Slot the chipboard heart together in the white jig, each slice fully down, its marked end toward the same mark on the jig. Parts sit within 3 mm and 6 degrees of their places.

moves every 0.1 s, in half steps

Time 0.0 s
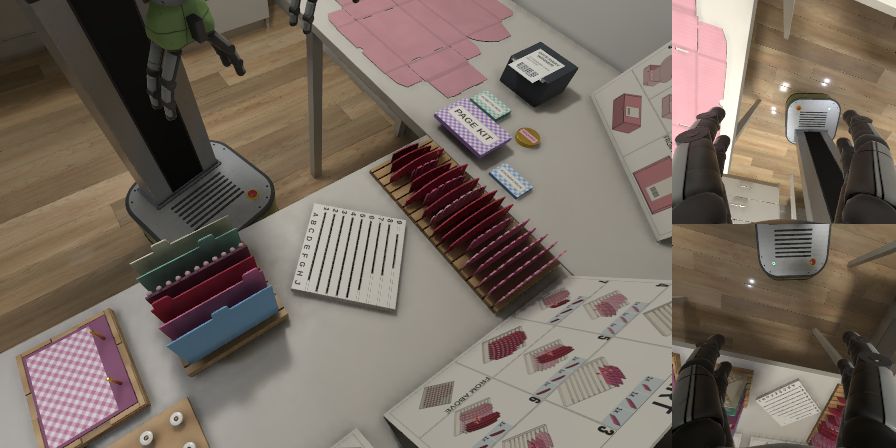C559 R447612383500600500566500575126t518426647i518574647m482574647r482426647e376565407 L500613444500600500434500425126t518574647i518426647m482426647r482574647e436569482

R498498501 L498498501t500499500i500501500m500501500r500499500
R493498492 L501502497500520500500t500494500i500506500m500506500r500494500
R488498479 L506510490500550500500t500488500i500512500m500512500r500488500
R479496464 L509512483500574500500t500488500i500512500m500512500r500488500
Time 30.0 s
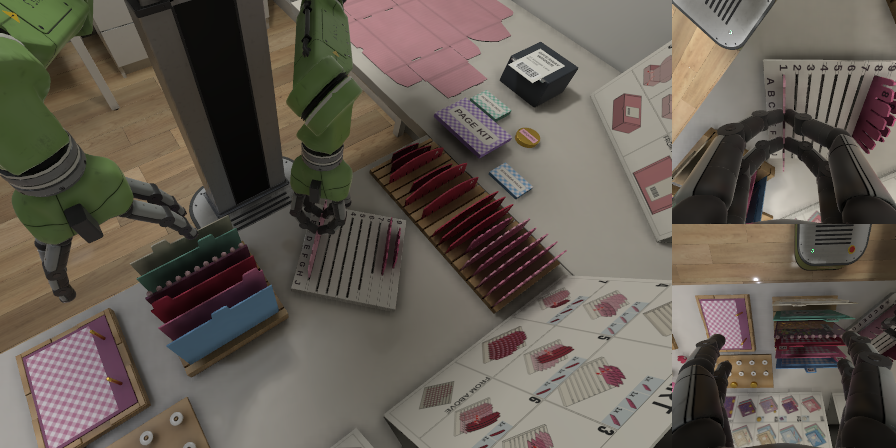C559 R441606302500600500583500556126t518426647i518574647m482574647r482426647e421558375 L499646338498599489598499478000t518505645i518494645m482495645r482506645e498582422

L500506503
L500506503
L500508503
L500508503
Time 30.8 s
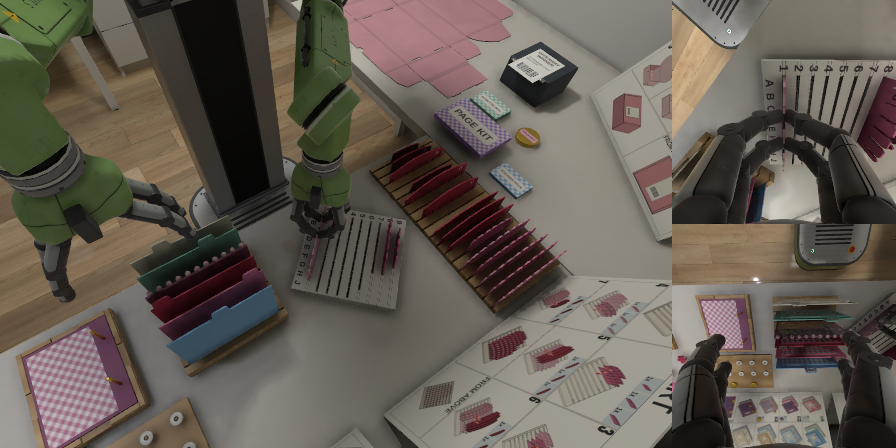C559 R441606302500600500583500556126t518426647i518574647m482574647r482426647e421558375 L499649337498599489598499478000t518505645i518494645m482495645r482506645e498582421

hold
Lt500484491i500524486m500524486r500477487
L501498504t500499500i500501500m500501500r500499500
Lt500501500i500499500m500499500r500501500
L501498504t500501500i500499500m500499500r500501500
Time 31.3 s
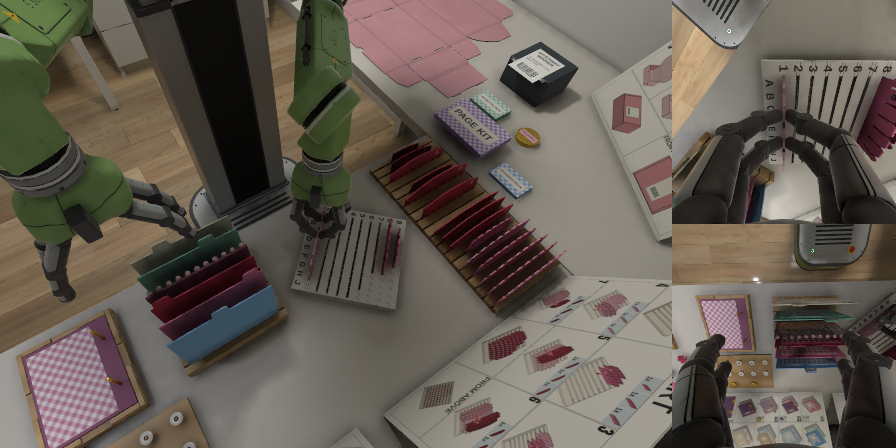C559 R441606302500600500583500556126t518426647i518574647m482574647r482426647e421558375 L499649337498599489598499478000t518507646i518492646m482493646r482508646e498582421

L500496503t500501499i500499499m500499499r500501499
L500496503t500502499i500498499m500498499r500502499
L500492503t500504499i500497499m500496499r500503499
L500488503i500497500r500503500
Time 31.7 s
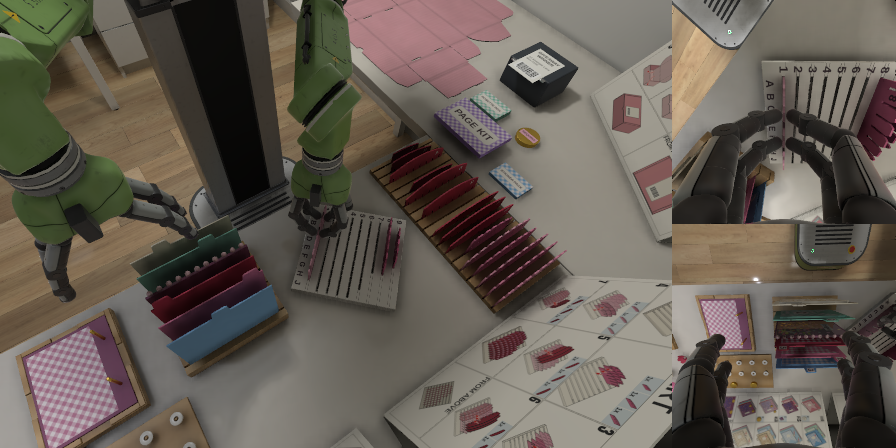C559 R441606302500600500583500556126t518426647i518574647m482574647r482426647e421558375 L499648338498599489598499478005t518511645i518490645m482490645r482510645e498582422

L500484503t500503501m500496501r500502501
L501480501t500500502i500499502m500499502r500501502
L510470504t500499500i500502500m500502500r500498500
L521460510500502500500t500487494i500518492m500519491r500482492
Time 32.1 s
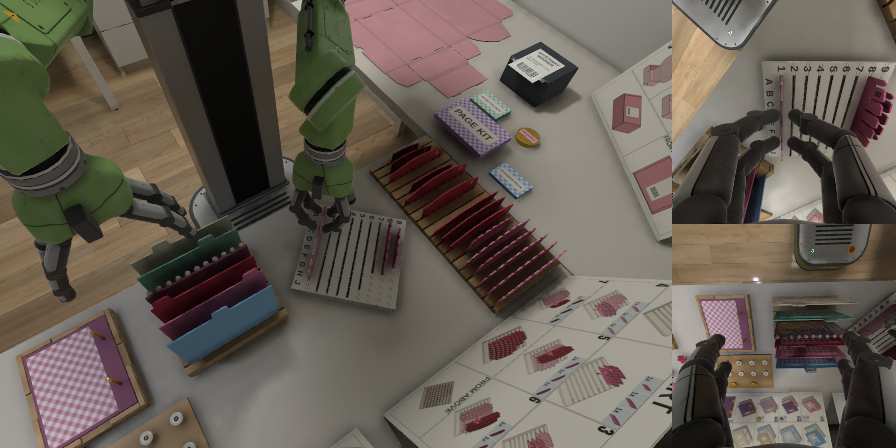C559 R441606302500600500583500556126t518426647i518574647m482574647r482426647e421558375 L501643338498599489598499478006t518511646i518489646m482489646r482511646e498582422

L540460520500508500500t500498499i500502499m500502499r500498499
L559464526500516500500t500491497i500512495m500512495r500488495
L581476536500526500500t500504503i500494503m500495503r500505503
L596484540501536499500t500500501i500501500m500501500r500498500
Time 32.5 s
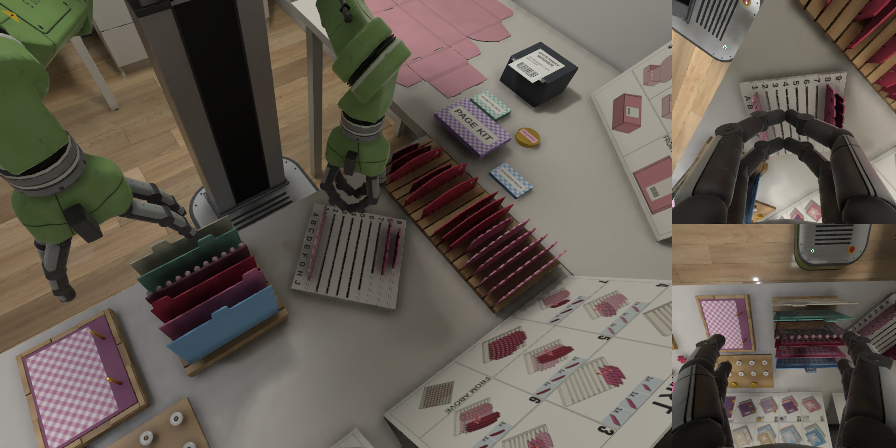C559 R441606302500600500583500556126t518426647i518574647m482574647r482426647e421558375 L515637344497599489593499464000t518508645i518493644m482493645r482507645e502582426

L607490546501544499500t500504502i500495503m500495503r500504503
L614494547500548497500
L613502548500550497500
L612504547500550497500r500502500
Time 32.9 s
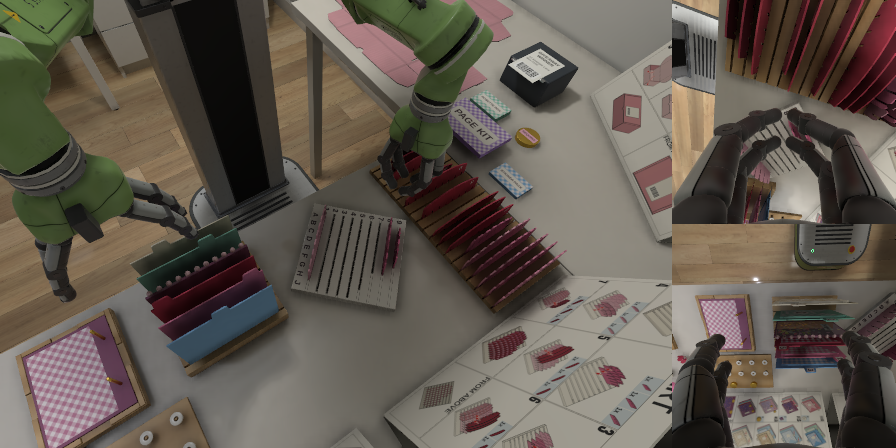C559 R441606302500600500583500556126t518426647i518574647m482574647r482426647e421558375 L539636354494599491574499433005t518511647i518490647m482489647r482510647e508583429

L603506544500542497500
L590508540500534497500
L575508533500524497500
L559508526500516497500
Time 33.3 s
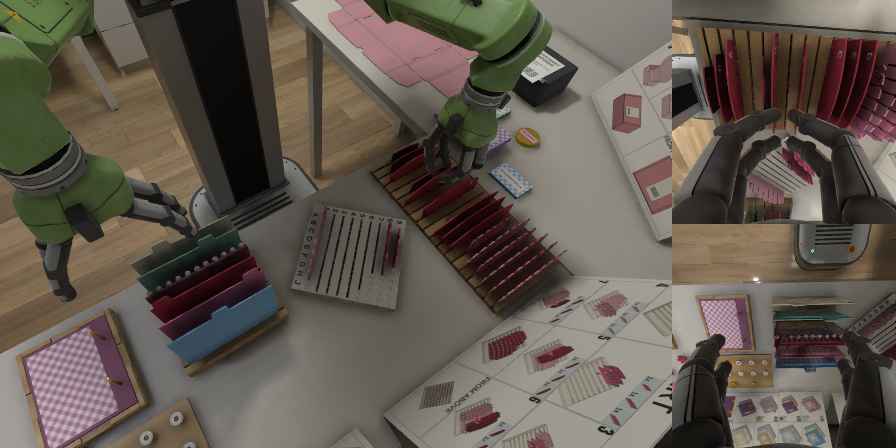C559 R441606302500600500583500556126t518426647i518574647m482574647r482426647e421558375 L558638362492599492557498418005t518511647i518489647m482489647r482511646e515582428

L541508518
L527508513
L514504509
hold
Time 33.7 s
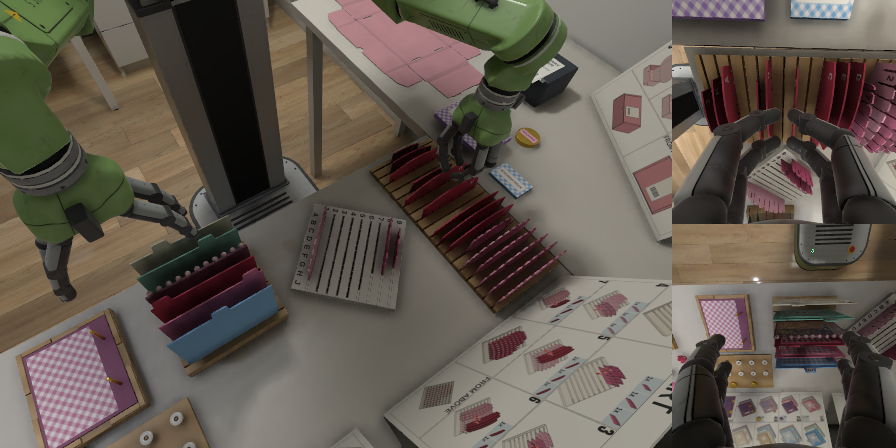C559 R441606302500600500583500556126t518426647i518574647m482574647r482426647e421558375 L563640364493599492555498417005t518511647i518489647m482489647r482511646e518582428

L499500501
hold
B501500500
B507500500
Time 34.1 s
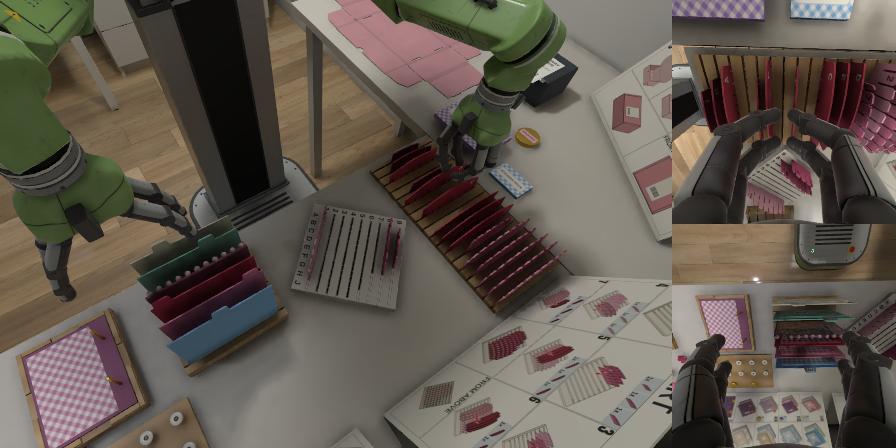C559 R441606302500600500583500556126t518426647i518574647m482574647r482426647e421558375 L563640364493599492555497417005t518511647i518489647m482489647r482511646e518582428

B518499500
B530498500
B539497500
B544496500
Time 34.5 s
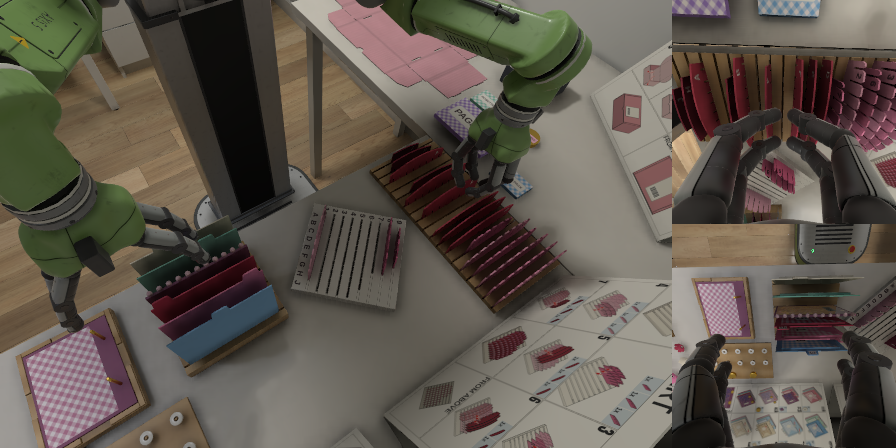C559 R448606291500600500583500556126t518426647i518574647m482574647r482426647e427558365 L570639352493599492555497417005t518511647i518489647m482489647r482511646e524582418

B544496500
B539497500
B530498500
B519499500
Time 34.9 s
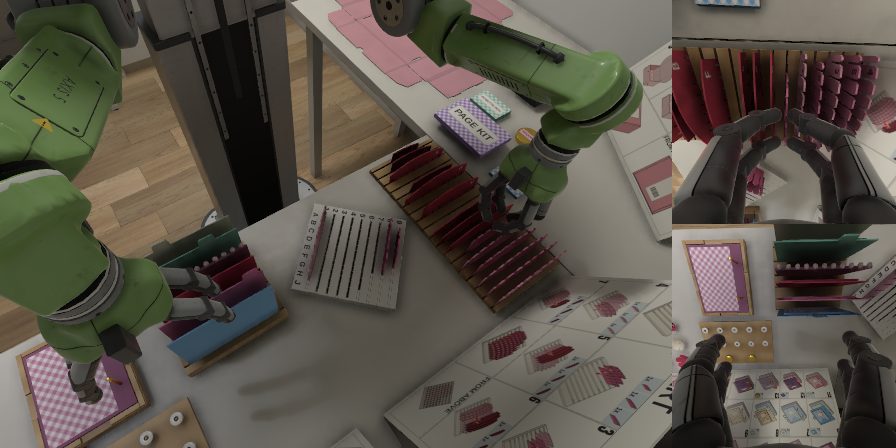C559 R456607275500600501583500556126t518426647i518574647m482574647r482426647e435558351 L578640337493599493555498417005t518511647i518489647m482489647r482511646e532582403

hold
hold
hold
hold
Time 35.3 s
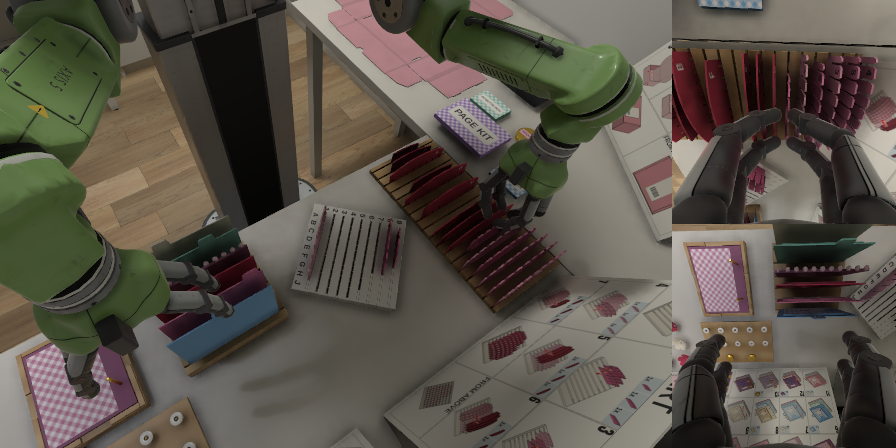C559 R455605277500600500583500556126t518426647i518574647m482574647r482426647e436558350 L577639339493599492555497417005t518511647i518489647m482489647r482511646e532582402

hold
hold
hold
hold
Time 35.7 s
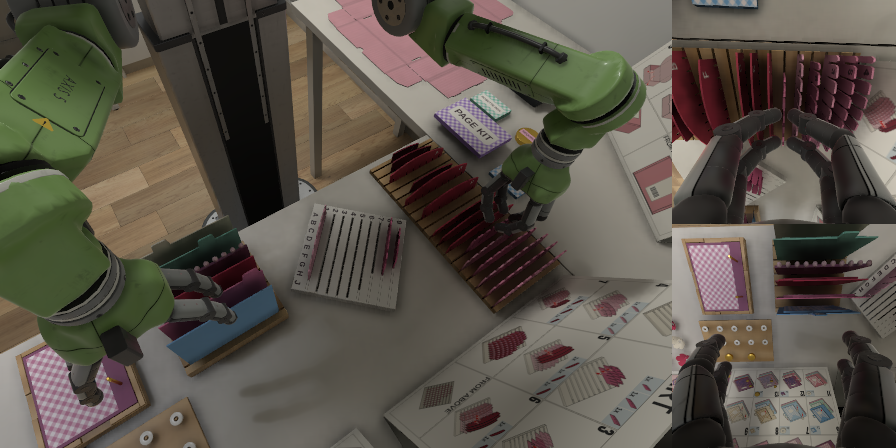C559 R456606275500600500583500556126t518426647i518574647m482574647r482426647e436558349 L578640337493599493555498417005t518511647i518489647m482489647r482511646e533582402

hold
hold
L497508503
L499518501
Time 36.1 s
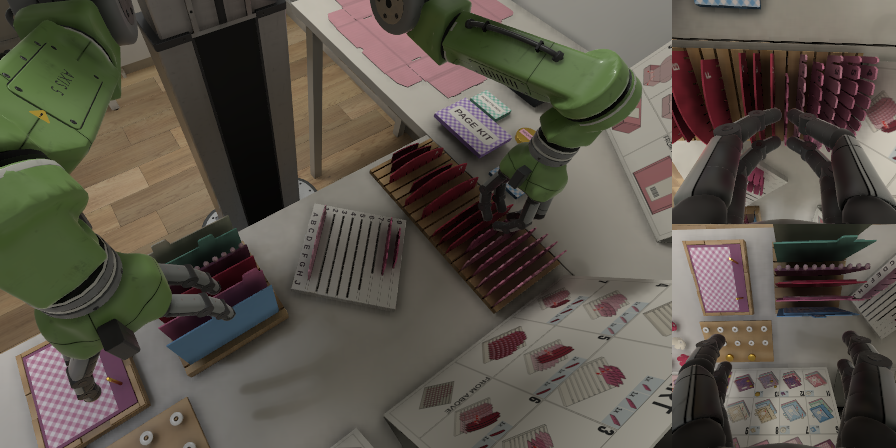C559 R456606276500600500583500556126t518426647i518574647m482574647r482426647e436558349 L578641338493599492555498417005t518511647i518489647m482489647r482511646e533582402

L500516500
hold
L499502501
hold
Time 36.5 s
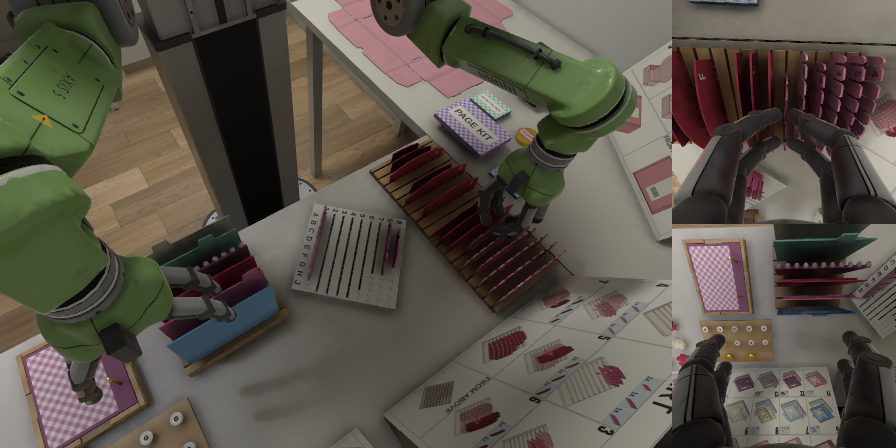C559 R456606276500600500583500556126t518426647i518574647m482574647r482426647e436558349 L578643338493599493555498417005t518511647i518489647m482489647r482511646e532582402

L500500503
hold
hold
hold
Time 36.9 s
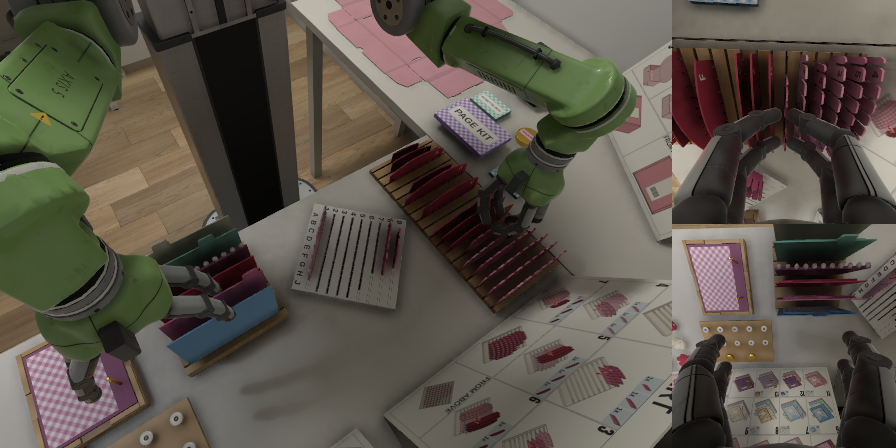C559 R456606276500600500583500556126t518426647i518574647m482574647r482426647e436558349 L578643338493599492555498417005t518511647i518489647m482489647r482511646e533582402

hold
hold
L496498501
hold
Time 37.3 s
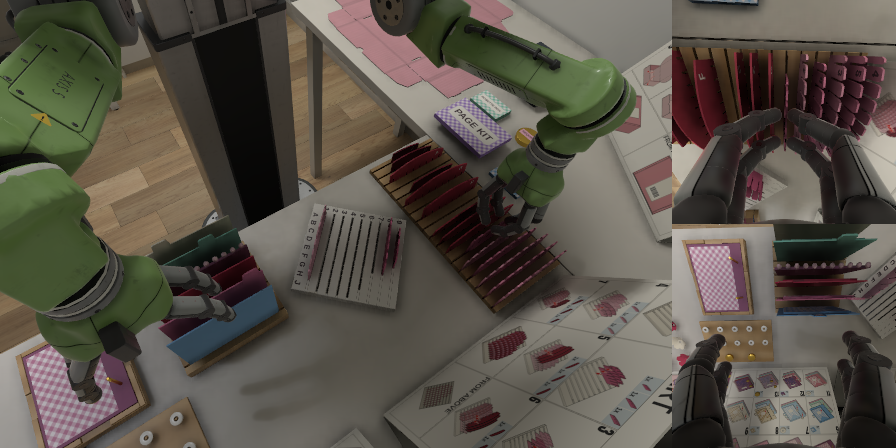C559 R456606276500600500583500556126t518426647i518574647m482574647r482426647e436558349 L578643338493599492555498417005t518511647i518489647m482489647r482511646e532582402

hold
hold
L499506499
L497514497
L499514499
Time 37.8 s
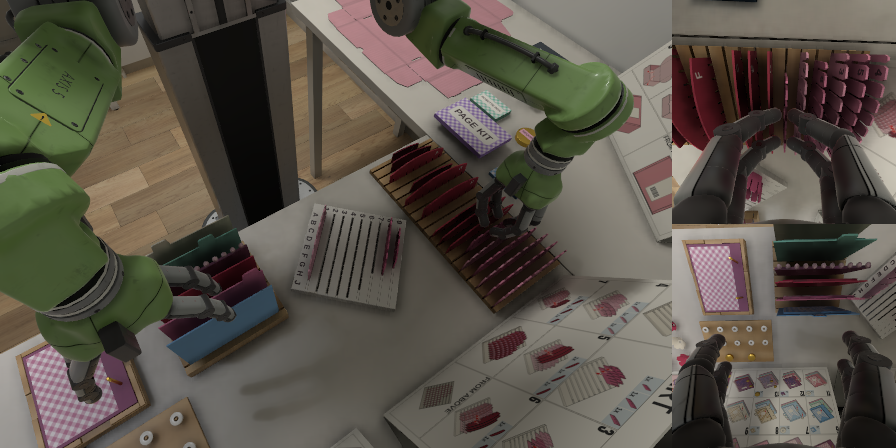C559 R456606276500600500583500556126t518426647i518574647m482574647r482426647e436558349 L577644337493599493555498417005t518511647i518489647m482489647r482511646e533582402

L499510501
L497510503
L494512506
L496510504
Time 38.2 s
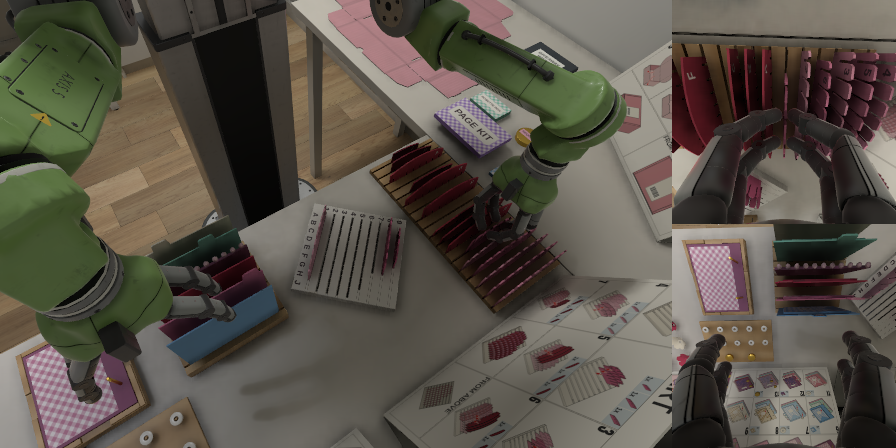C559 R456606276500600500583500556126t518426647i518574647m482574647r482426647e436558349 L577647337493599492555498417004t518511647i518490646m482489647r482511646e532583402

L497508503t500497500i500502500m500504500r500498500
Lt500495500i500503501m500506500r500495500
Lt500495500
Lt500500499i500497501m500505500r500495500
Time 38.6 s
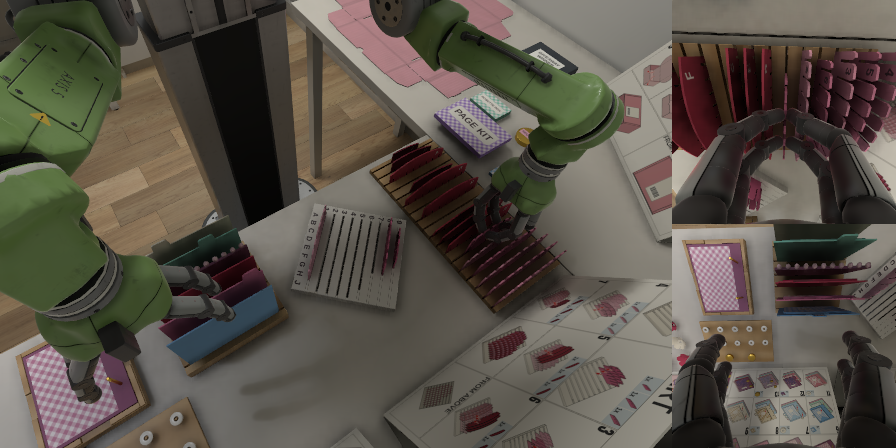C559 R456606276500600500583500556126t518426647i518574647m482574647r482426647e436558349 L577647337493599492555497417000t518508647i518493646m482493647r482509647e532583402

Lt500492496i500509495m500511494r500490495
Lt500479488i500527483m500528482r500473483
Lt500469479i500540469m500541466r500459468
Lt500467477i500542465m500543463r500457465
